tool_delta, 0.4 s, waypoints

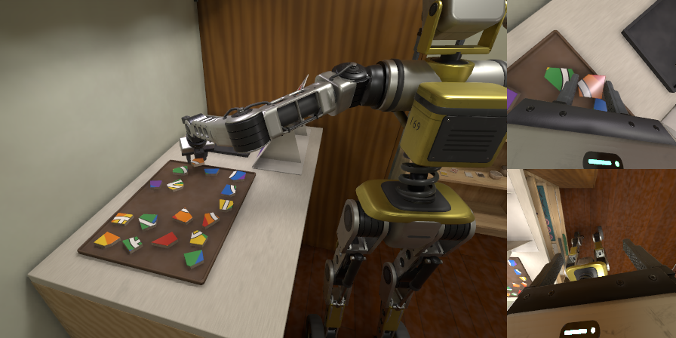R 593 184 957, 0 100 0, 100 0 -6, 110. L -213 524 883, -19 85 49, 94 1 35, 47. Base. Camera 1441, 0 54 84, 100 0 0

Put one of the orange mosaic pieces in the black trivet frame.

R500500500 L570627540482501528490 B500500500
